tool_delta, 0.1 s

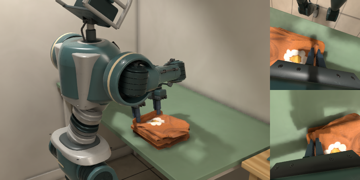R 111 709 1507, 9 98 -17, 61 -18 -77, 7. L 6 710 1422, 14 98 -13, -60 18 78, 9. Base. Camera 1579, 0 36 93, 100 1 0

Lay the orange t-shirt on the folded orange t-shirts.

R501490503501499500498 L500509503499500500499
